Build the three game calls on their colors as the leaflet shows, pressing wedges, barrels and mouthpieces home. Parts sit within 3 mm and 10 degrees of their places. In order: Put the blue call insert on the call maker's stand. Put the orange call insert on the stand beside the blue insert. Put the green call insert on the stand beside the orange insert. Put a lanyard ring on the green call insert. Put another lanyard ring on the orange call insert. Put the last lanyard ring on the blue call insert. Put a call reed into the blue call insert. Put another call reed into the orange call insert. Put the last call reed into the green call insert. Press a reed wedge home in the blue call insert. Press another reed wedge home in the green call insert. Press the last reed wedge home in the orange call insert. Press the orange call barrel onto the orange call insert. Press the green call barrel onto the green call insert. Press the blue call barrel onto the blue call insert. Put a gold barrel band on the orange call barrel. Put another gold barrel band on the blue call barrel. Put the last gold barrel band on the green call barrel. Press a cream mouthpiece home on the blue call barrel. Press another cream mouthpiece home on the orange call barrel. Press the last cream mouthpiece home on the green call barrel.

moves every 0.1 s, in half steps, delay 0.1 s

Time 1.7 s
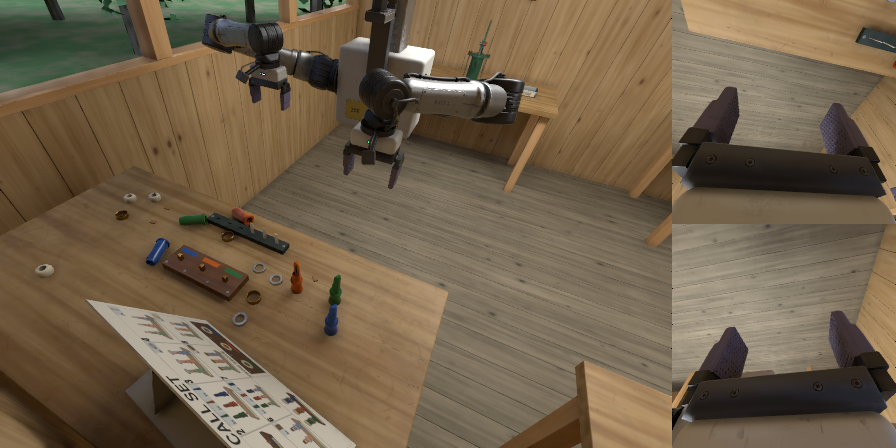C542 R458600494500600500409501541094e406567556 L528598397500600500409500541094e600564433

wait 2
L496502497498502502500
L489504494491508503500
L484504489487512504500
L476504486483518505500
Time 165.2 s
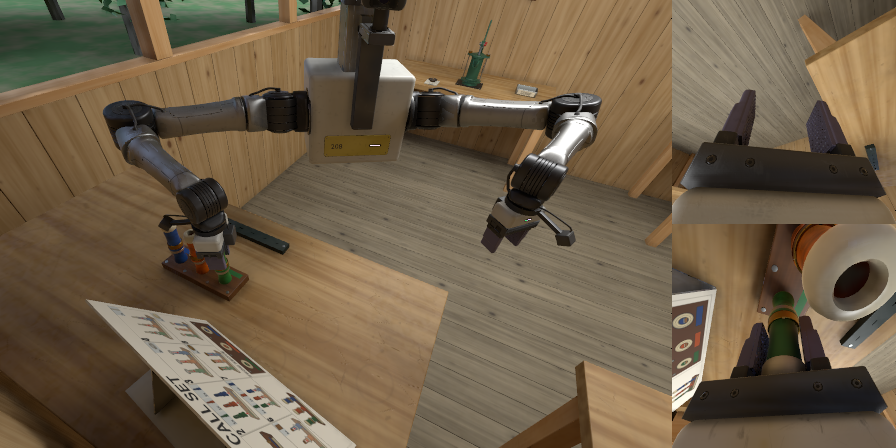C542 R443646373500600501493499600035e385592429 L605625376500600500407500462060e655574441

hold
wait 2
R500508500
R500514500500500500513
R500512500
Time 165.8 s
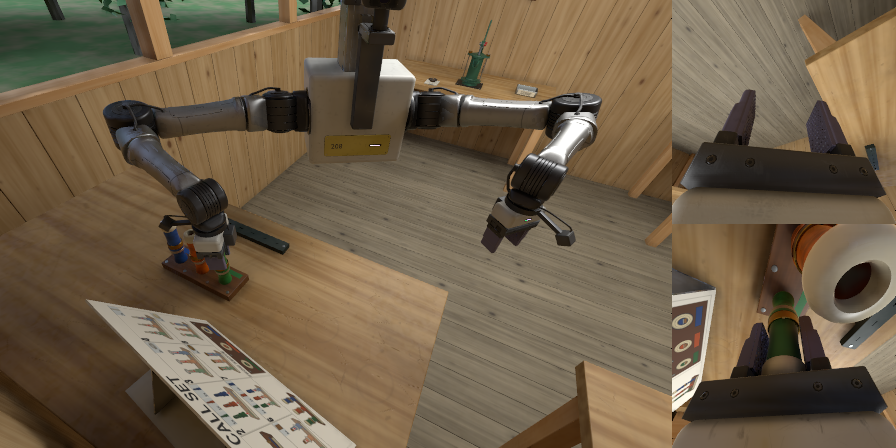C542 R443648373500600501492499600043e385592429 L605625376500600500407500462060e655574441

hold
hold
R500500502
R500476502
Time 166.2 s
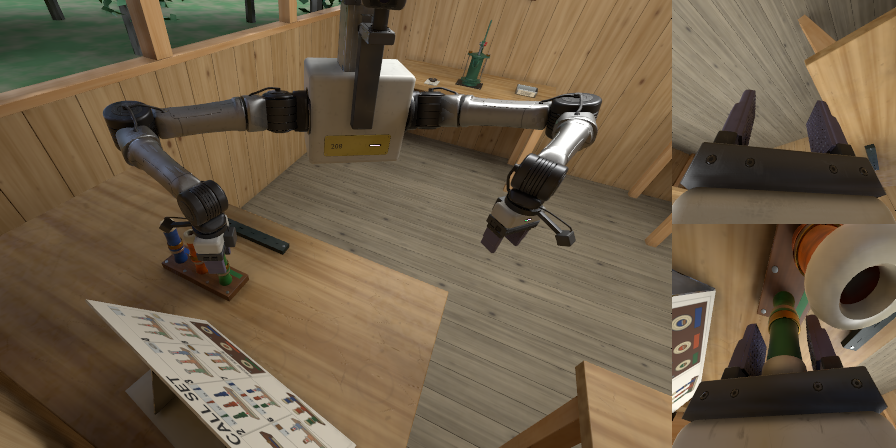C542 R443648373500600501492499600048e385592429 L605625376500600500407500462060e655574441

R500448500500500500540e499478504
R501424494500500500540e505474497
R505416483500500500540e508476489
R519426448500500500540e527470460
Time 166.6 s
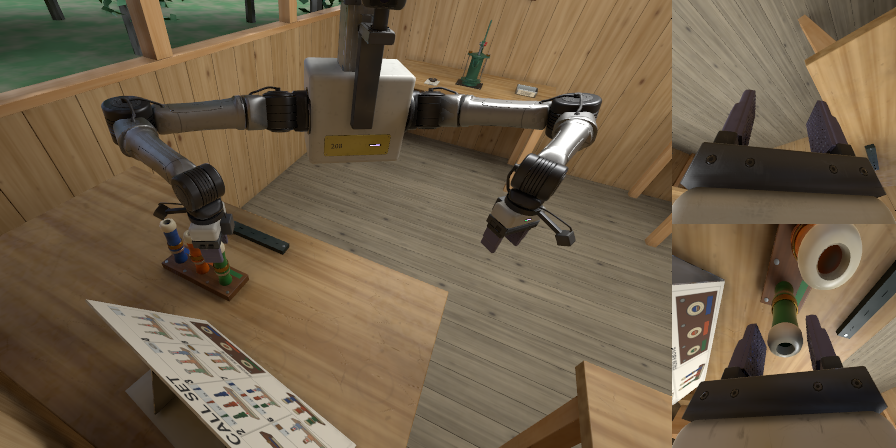C542 R443636372500600501492499600050e385589430 L605625376500600500407500462060e655574441

R531442412500500500539e551464430
R536452395e562466421
R536464399498500502500e563470430
R525492427
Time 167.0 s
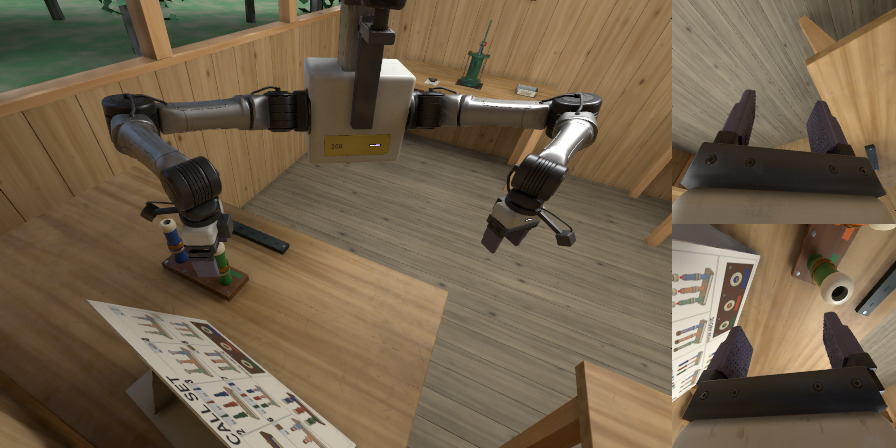C542 R449623354500600501493499600086e394582417 L605625376500600500407500462060e655574441

R515518458
R505522483
R501508494498500500500
R498502500
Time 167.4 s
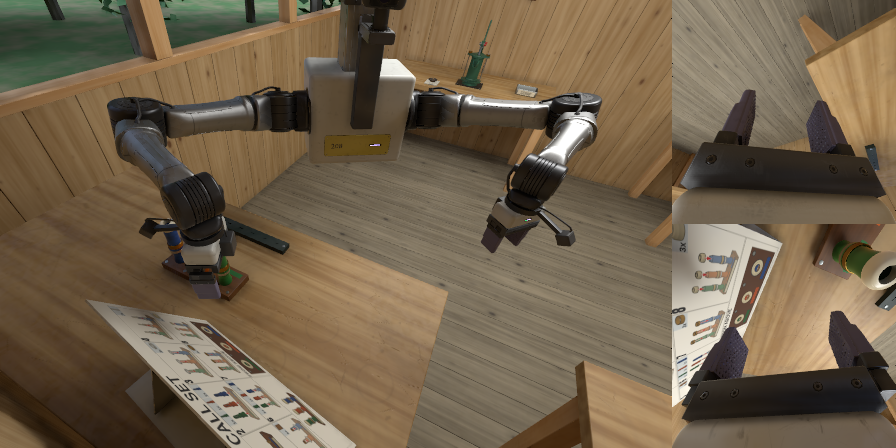C542 R452625346500600500492500600094e401581410 L605625377500600500407500462060e655574441

hold
hold
hold
hold
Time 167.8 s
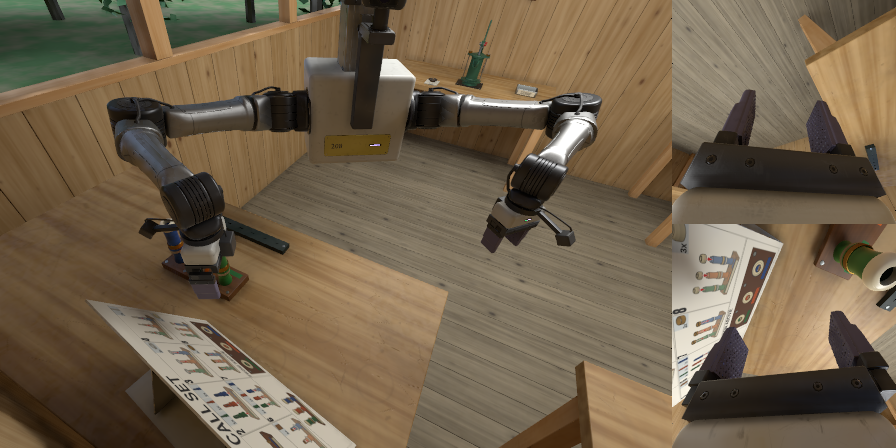C542 R452625346500600500493500600094e401581410 L605625376500600500407500462060e655574441

hold
hold
hold
hold
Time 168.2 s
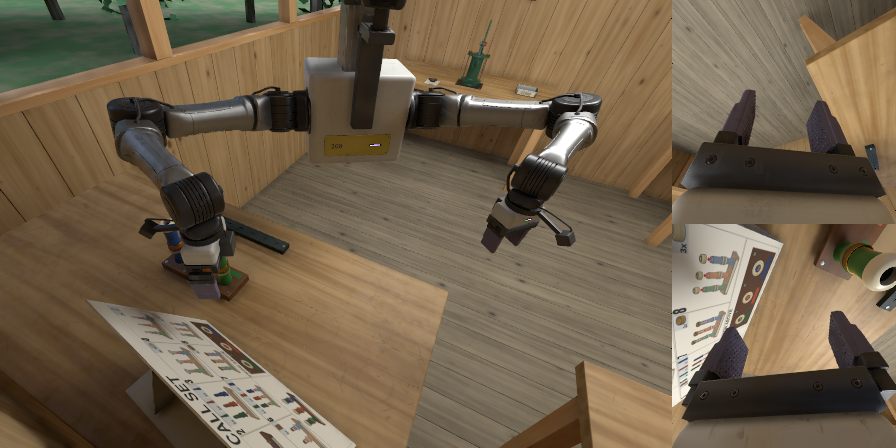C542 R452625346500600500493500600094e401581410 L605625376500600500407500462060e655574441

hold
hold
hold
hold
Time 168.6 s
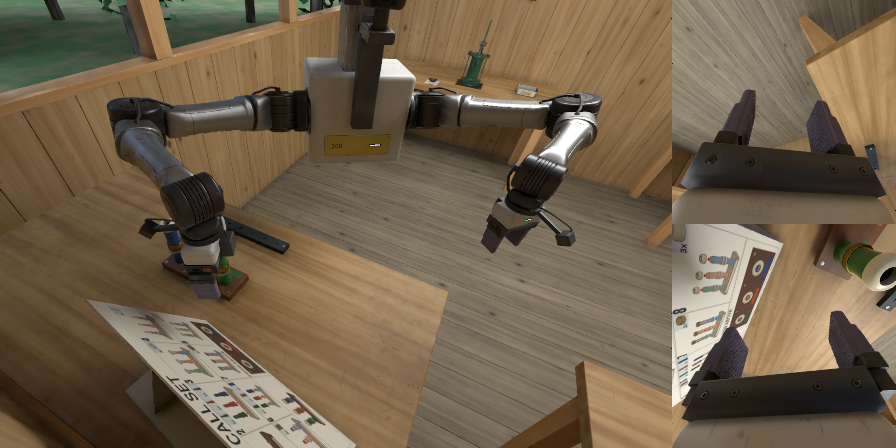C542 R452625346500600500493500600094e401581410 L605625376500600500407500462060e655574441

done
